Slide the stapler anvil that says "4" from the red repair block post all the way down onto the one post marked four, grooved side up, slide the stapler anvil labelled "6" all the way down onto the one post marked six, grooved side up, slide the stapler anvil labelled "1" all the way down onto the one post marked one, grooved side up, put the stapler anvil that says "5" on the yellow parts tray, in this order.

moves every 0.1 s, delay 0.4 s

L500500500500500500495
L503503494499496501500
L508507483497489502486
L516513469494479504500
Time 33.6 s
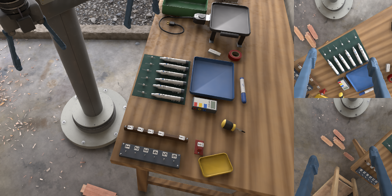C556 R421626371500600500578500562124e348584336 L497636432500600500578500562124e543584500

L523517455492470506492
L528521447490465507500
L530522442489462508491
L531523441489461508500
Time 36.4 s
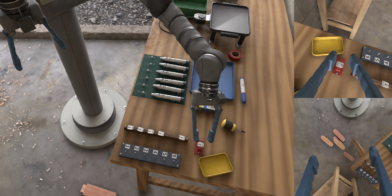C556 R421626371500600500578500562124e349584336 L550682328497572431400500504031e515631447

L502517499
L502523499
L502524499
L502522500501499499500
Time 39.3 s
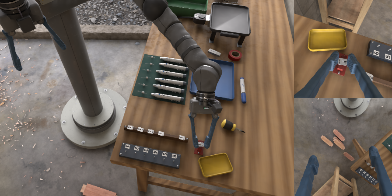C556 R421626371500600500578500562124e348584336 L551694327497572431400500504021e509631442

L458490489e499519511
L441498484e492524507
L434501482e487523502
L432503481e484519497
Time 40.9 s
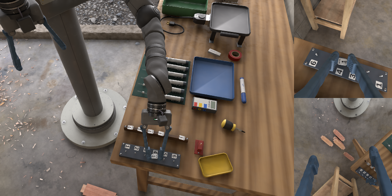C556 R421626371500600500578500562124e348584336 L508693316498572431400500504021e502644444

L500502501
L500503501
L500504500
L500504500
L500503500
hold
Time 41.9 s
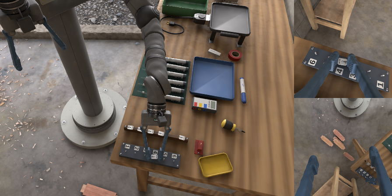C556 R421626371500600500578500562124e348584336 L508695316498572431400500504021e502644444

L500500500500500500506
hold
hold
L500500500
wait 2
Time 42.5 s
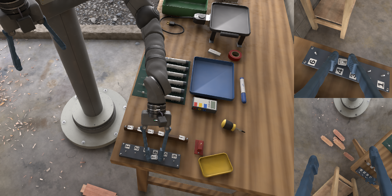C556 R421626371500600500578500562124e348584336 L508695316498572431400500504031e502644444

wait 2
R510507497501508498494 L500490500
R522515493502517496484 L501480501
R537525489503528493500 L503470505501498501500e518486505
R546531486504536491473 L507469514503495502500e524483510
R552534484504541490500 L513472529506490504500e535481520
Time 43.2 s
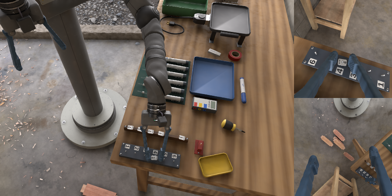C556 R421627371501600500579499561124e349585336 L508695316498572431400500504027e502644444

R554536483505542489490 L521477544508485506500e541482530
R555536482505543489500 L526482556509482508500e542482536
R555536482505543489490 L528485561510480508500e542478538
R555536482504543489500 L528486562511479509500e538477537
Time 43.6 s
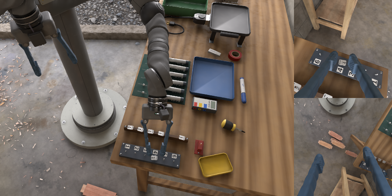C556 R435636367509600503596490528097e355594334 L510685320500574432400499499027e510639447

R555536482504543489490 L529487563512479509500
R555537482507542489500 L529487563512479509500
R555536483511541488489 L529487563511479509500
R555536483514540487500e522551514 L528487563511479509500
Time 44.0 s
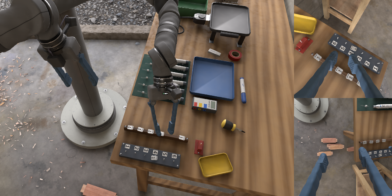C556 R453648361521598501595479478077e363607334 L519679339508580441403492476027e524633460

R555536483515540487490e522552518 L528487564511479509500
R555536482516540487500e522550520 L528486563512479509500
R554536482516540487490e522541519 L529487564512479509500
R554536482516539487500e522532518 L529486563512478509500
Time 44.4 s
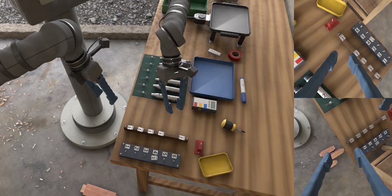C556 R472660355533594499571474434056e372621337 L529674360512588454413487452027e533627472

R554537482515538487491e523525517 L528486563512478509500
R551538483515537488500e522522516 L527486563512478509500
R545539485513534489500e521521517 L527486563511479509500
R533534489510525491500e514516513 L528486563511479509500
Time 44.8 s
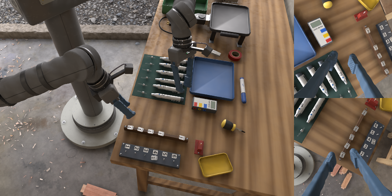C556 R490673349545589498530483406036e380635343 L539670381513594468430486430027e539621484

R520528494505515494500e508509507 L528486563511479509500
R509517496e502503502 L527486562511479509500
L526486560511480508500
L522488550509483507500
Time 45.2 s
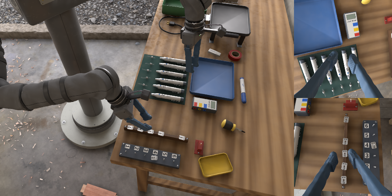C556 R505686344553584493490498401026e388642349 L548665402510598483450490414027e543615496

L516491538507487505500
L509495522505492503500
hold
hold
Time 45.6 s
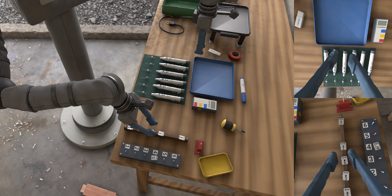C556 R508690343555583491484500401026e388642349 L557660422503600496472497404027e544609506

L500500500
hold
hold
R500505500
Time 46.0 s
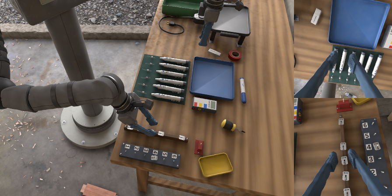C556 R508690343555583491484500401026e388643349 L560659428500600500479500402027e544607509

R500510500
R500514500
R500514500
R500511499
R500507499
hold
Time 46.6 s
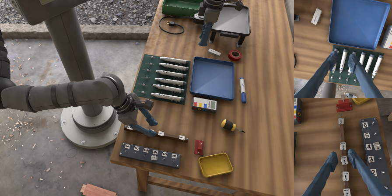C556 R508691343555583491484500401026e388643349 L560659428500600500479500402027e544607509

hold
hold
R500500500500500500486
hold
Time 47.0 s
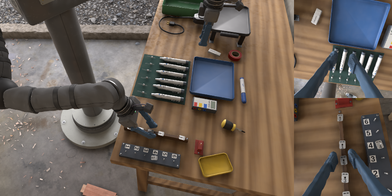C556 R508695342555583491485500401026e388645350 L560659428501600500479500402027e544607508

hold
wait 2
R500500500500500500495
hold
hold
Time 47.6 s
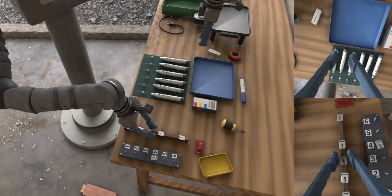C556 R508695342555583491485500401015e388645350 L560659428500600500479500402027e544607508

R500491499
R502483497
R510479486500501500500
R519483474500502500500
R527490462501503500500
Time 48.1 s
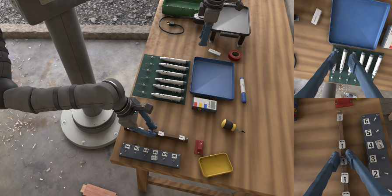C556 R508695342555583491484500401015e388645350 L560659428500600500479500402027e544607508

R532495454500503500500
R534498451500503500500
R535500452499503500500
R530503458499503499500
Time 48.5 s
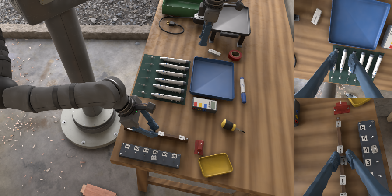C556 R511689337555583491483500401015e394640350 L560659428501600500479500402027e544607508

R524507466
R514512478
R507514488
R502512496499501500500
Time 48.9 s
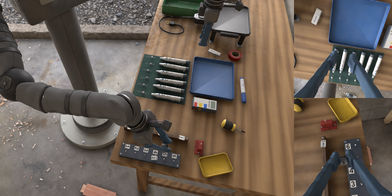C556 R523689321554583490481501402015e410633354 L560659428501600500479501402027e544607508

hold
hold
hold
hold
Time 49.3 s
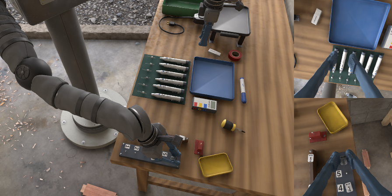C556 R527692314555583489479501402015e417631359 L560659428501600500479500402027e544607508

R501501500
R501502500
R501503500
R500504500
R500505500
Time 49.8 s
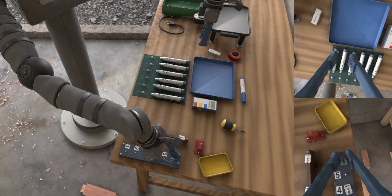C556 R527693314555583488479500402015e418631359 L560659428500600500479500402027e544607508

R500504500
R500503500
hold
hold
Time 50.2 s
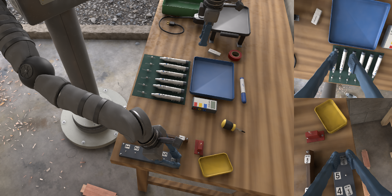C556 R528694314555583488479500402015e418631360 L560659428500600500479500402027e544607508

hold
hold
R500500500500500500510
R500501500500500500508
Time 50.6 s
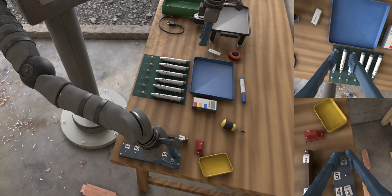C556 R528696314555583488479500402015e419631360 L560659428500600500479500402027e544607508

hold
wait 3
R500500500
hold
hold
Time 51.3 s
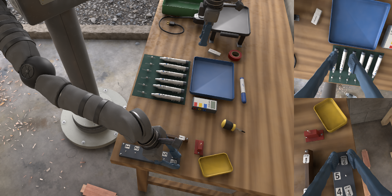C556 R528696314555583488479500402023e419631360 L560659428500600500479500402027e544607509

R500491500
R499483502500500501500
R496477510501501506500
R490480522503501513500
R485487537504502520500
R479494547506502524503
R477499553506503526500
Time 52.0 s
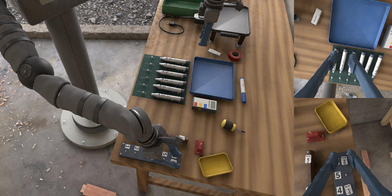C556 R527691314553584488478500402023e417630358 L559659428500600500479500402027e544607508

R477502552506503526500
R481505542505502522500
R486508529504501516500
R492508516503501510500
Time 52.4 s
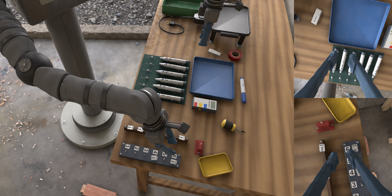C556 R522688326535593492476500403023e420625358 L559659428500600500479500402027e544607508

hold
hold
R499500501
hold
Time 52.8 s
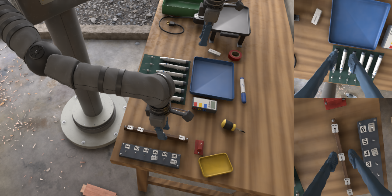C556 R517690339513599496474500403026e427619363 L560659428500600500479500402027e544607508

hold
hold
R500506500
R499511500500499500500
